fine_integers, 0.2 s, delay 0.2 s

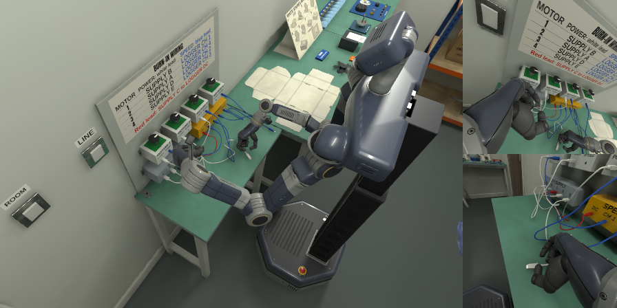R 426 3 36, -35 35 -87, 71 70 -1, 8, tips 17 30 106, 18 64 108, 7 43 74, -10 40 66, -22 39 59. L 498 314 370, 9 -87 -49, -94 -24 26, 11, tips 17 -29 106, 17 -65 108, 7 -44 74, -10 -40 66, -22 -39 60. Base. Camera 72 810 1216, 28 -51 -81, -86 -51 2
42552,265,3625,-10296,-24432,-2613,795,1747,3032,10619,1771,6352,10773,666,4302,7438,-972,4008,6588,-2157,3895,5936,49805,31446,37010,18244,-12086,8130,1055,1722,-2873,10602,1744,-6500,10792,665,-4355,7377,-969,-3974,6576,-2153,-3903,5976,0,0,0

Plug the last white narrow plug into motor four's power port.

42135,-649,1532,-8987,-25023,-2249,806,1743,3049,10598,1769,6329,10768,664,4305,7450,-977,4005,6539,-2073,3849,5949,49789,31451,37029,18247,-12095,8126,1070,1722,-2858,10603,1734,-6482,10790,664,-4364,7314,-975,-3988,6532,-2116,-3898,5950,-3,-3,-1
